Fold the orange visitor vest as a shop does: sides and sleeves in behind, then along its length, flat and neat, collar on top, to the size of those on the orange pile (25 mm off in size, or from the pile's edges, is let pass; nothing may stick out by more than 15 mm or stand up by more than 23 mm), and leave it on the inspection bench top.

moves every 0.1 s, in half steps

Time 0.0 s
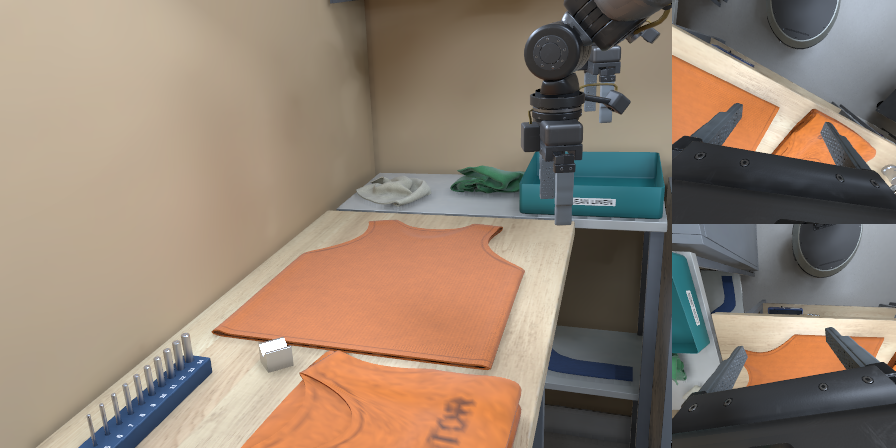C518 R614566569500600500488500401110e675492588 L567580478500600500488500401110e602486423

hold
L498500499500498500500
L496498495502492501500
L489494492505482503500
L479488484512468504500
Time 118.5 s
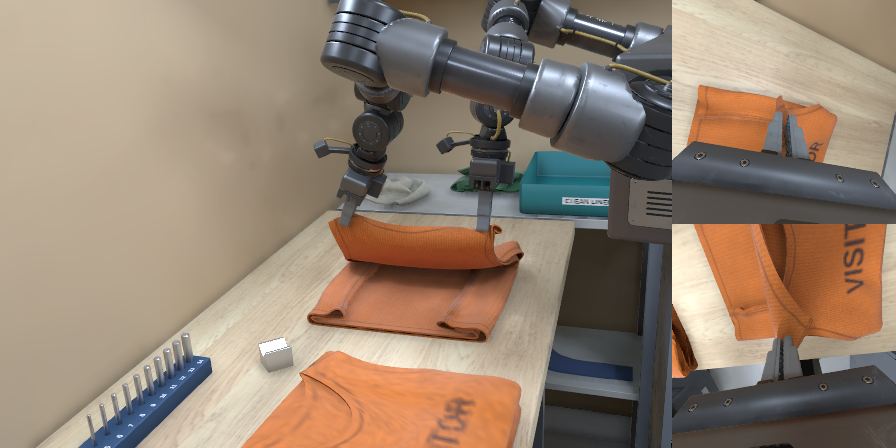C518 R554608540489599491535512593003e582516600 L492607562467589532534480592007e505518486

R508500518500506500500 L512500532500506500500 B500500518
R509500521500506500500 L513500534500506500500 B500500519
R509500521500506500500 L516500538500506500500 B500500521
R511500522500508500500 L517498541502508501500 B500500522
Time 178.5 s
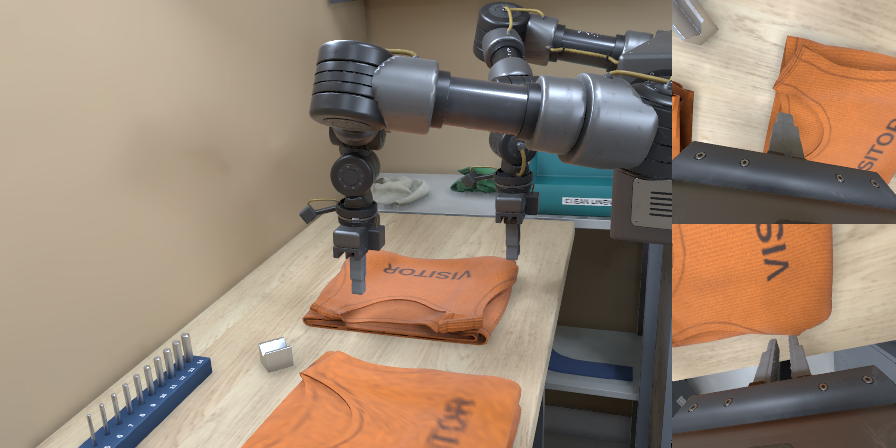C518 R570625549500600500537500593015e577527602 L497626523495600502537500593000e499530467

L535500494
L533500493
L521500495
hold
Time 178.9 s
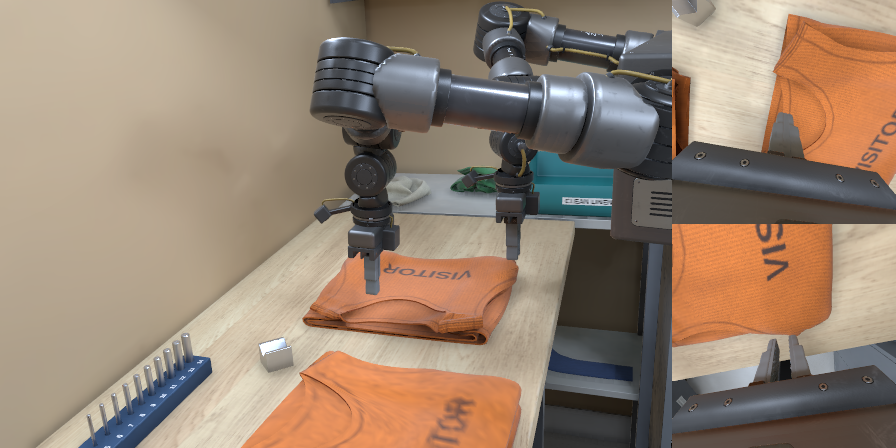C518 R570625548500600500537500593015e577527602 L503626522495600502537500593000e499529467

hold
hold
L520498502
L540498501
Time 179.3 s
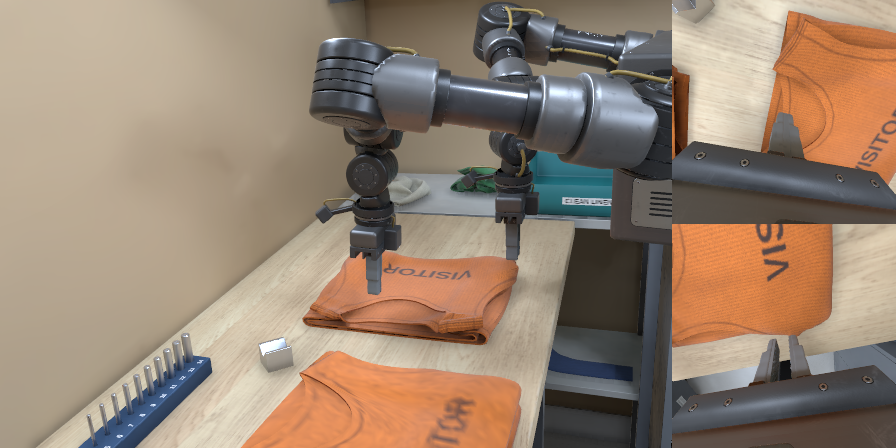C518 R570626548500600500537500593015e577527602 L505626522495600502537500593000e499529467

L563496502
L572496502
L583496502
L585496503
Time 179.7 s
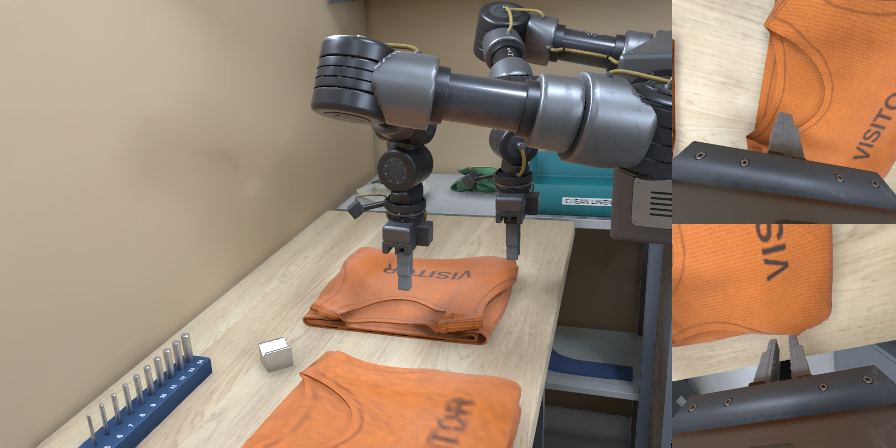C518 R570625549500600500537500593015e577527602 L519626522495600502537500593000e500529471

L585496503e509486546
L579496502
L568496500
L555496503
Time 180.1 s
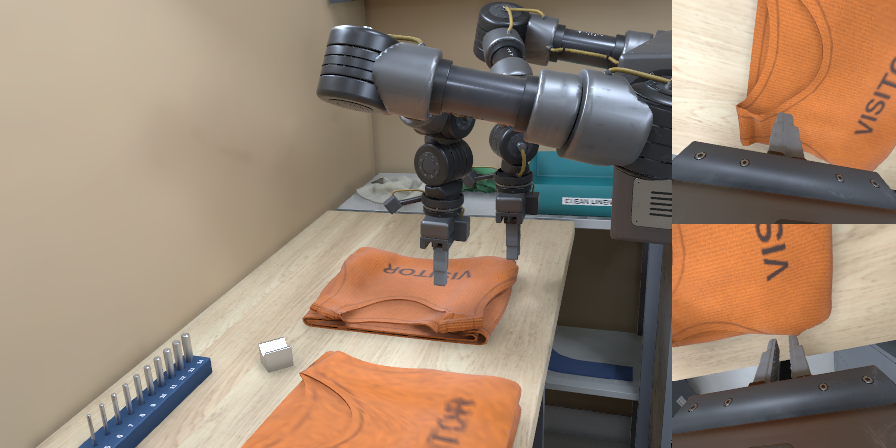C518 R570625549500600500537500593015e577527602 L533625522495600502537500593000e502527480

L531498501
hold
L501500498
hold
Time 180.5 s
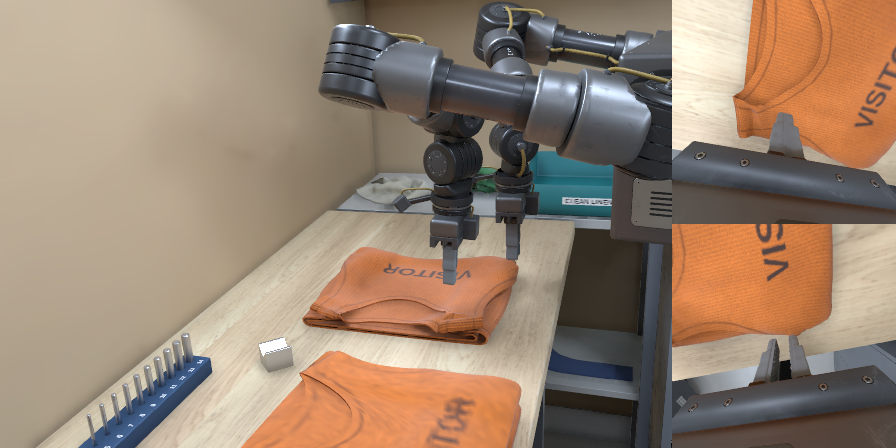C518 R570625549500600500537500593015e577527602 L536625522495600502537500593000e503526483

hold
L509500487
L517502473
L522504464
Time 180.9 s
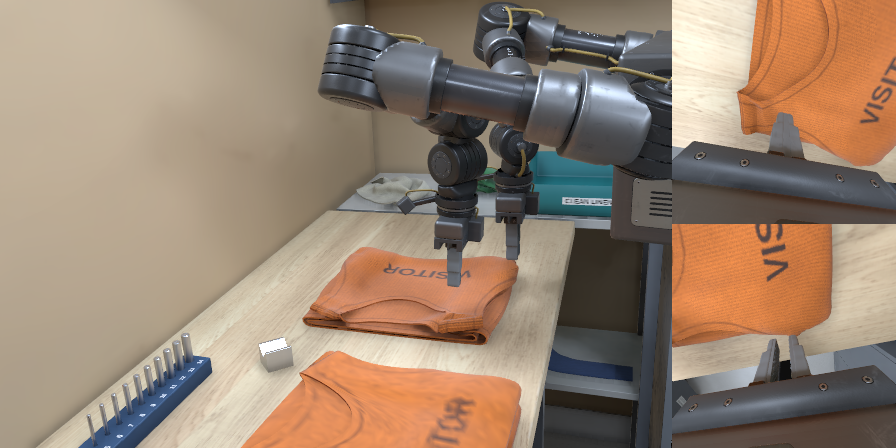C518 R570625549500600500537500593015e577527602 L538625519495600502537500593000e502526482

L521504466
L514502478
hold
hold
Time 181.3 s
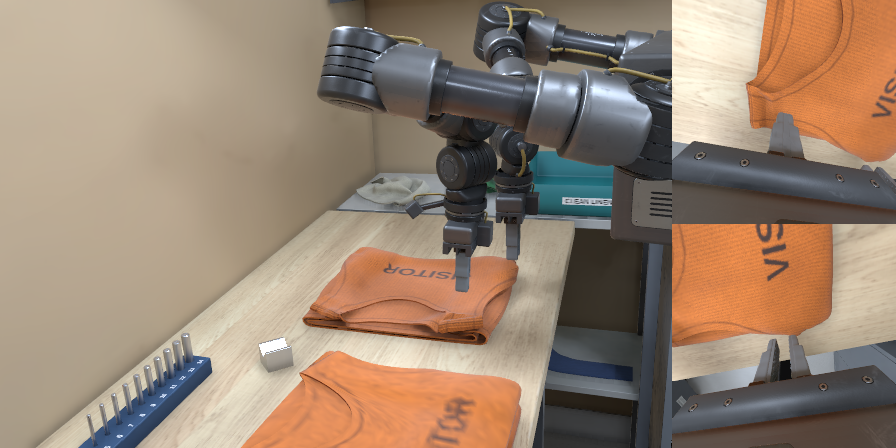C518 R570625548500600500537500593015e577527602 L540625515495600502537500593000e502527481

L500500500
hold
L501500494
L503500486
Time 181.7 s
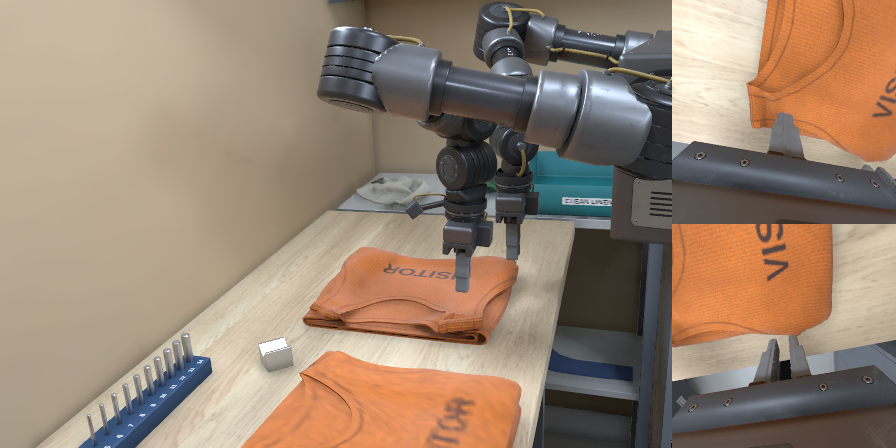C518 R570625549500600500537500593015e577527602 L540625515495600502537500593000e502527481

L506502481e502488496
L506502481e508472502
L513506484498504499500e529434534
L515506485e563384568
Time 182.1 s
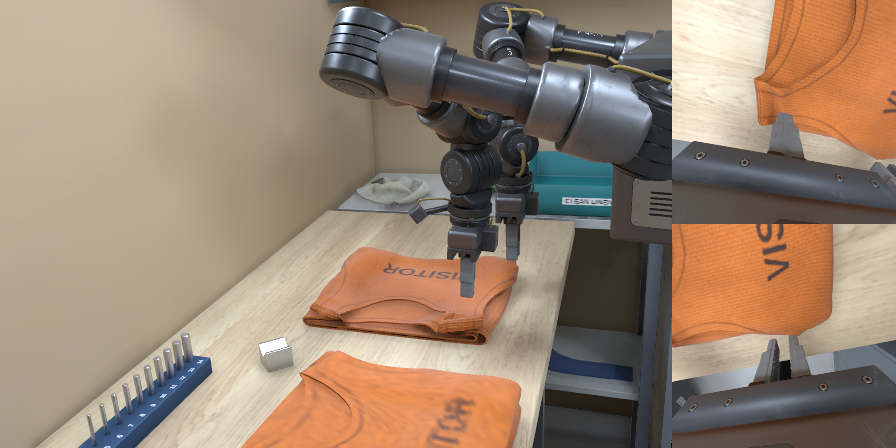C518 R570626548500600500537500593015e577527602 L542627511496600501538500592000e504522482

L502502488500500500500e582368579
L492496489e563412548
Le527464517
hold
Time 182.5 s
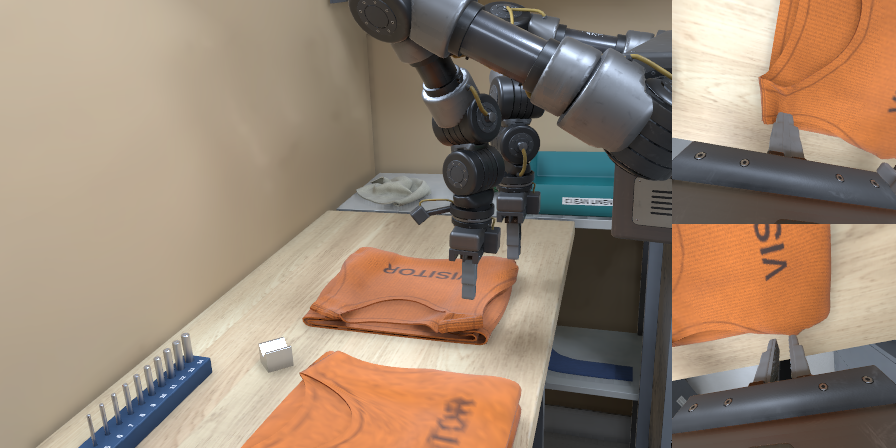C518 R570625549500600500537500593015e577527602 L542626510495600502537500593000e516504493

hold
L500502500500498500500
hold
hold
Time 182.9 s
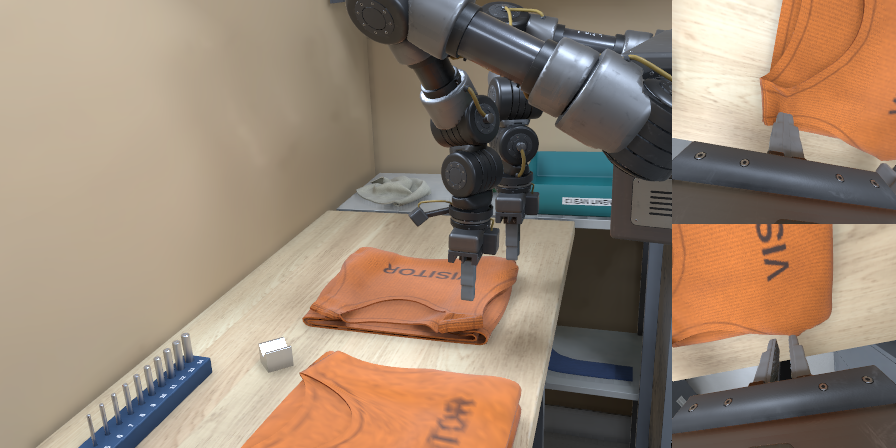C518 R570625549500600500537500593015e577527602 L542626509495600502537500593000e516504493

hold
L498500499
L497496501
L496484503
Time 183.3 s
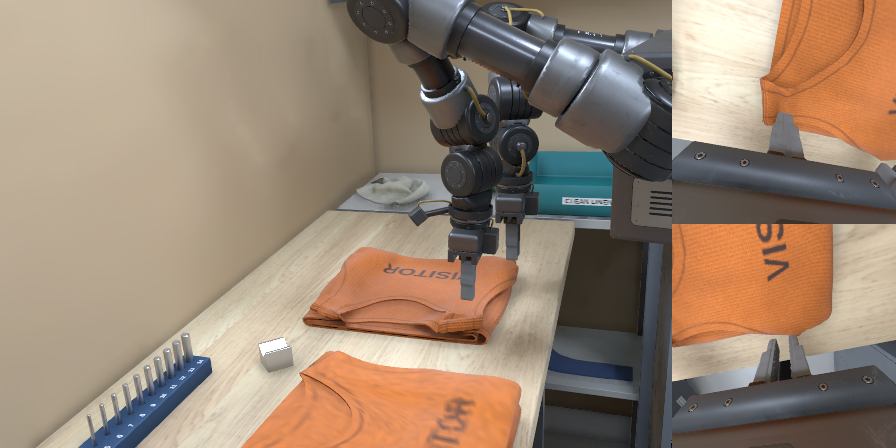C518 R570626548500600500537500593015e577527602 L541626509495600502537500593000e516504493

L498480504
hold
L503496499
hold
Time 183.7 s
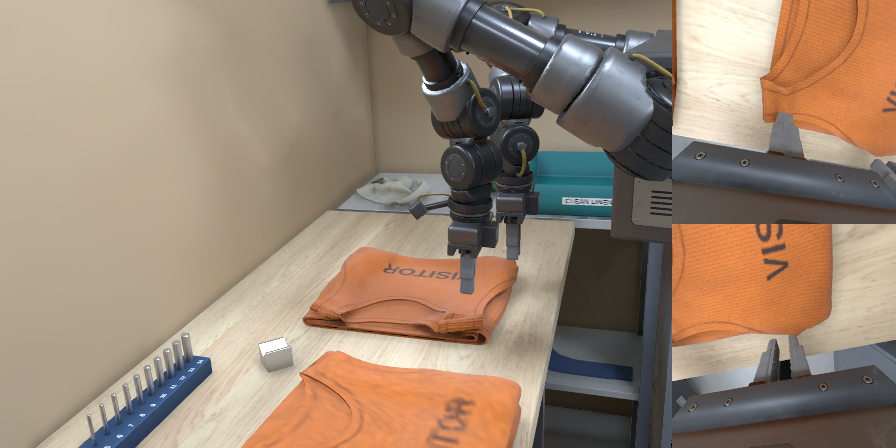C518 R570625548500600500537500593015e577527602 L541624510495600502537500593000e517501492

hold
hold
hold
L500504496497500496500
L502508492498500492500
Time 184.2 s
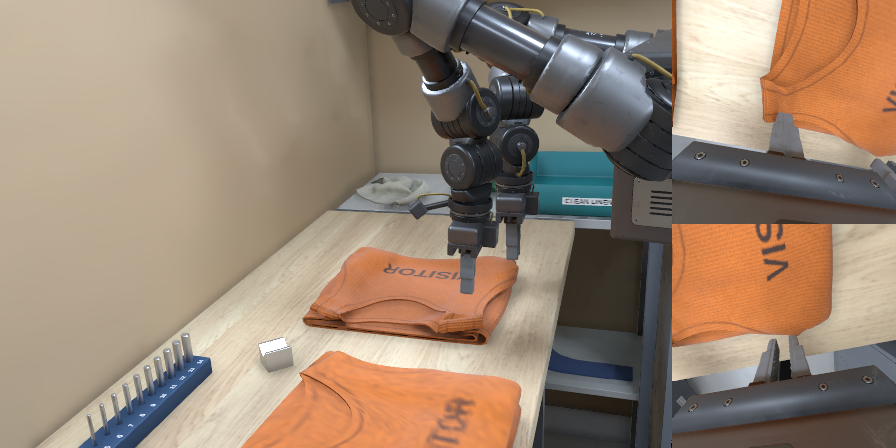C518 R570625549500600500537500593015e577527602 L541624510496600501537500593000e516501491

L501512489497500489500e474526468
L502514488495502488500e470532463
L503516486495502488500e468536462
L503516486495500488500e472532467
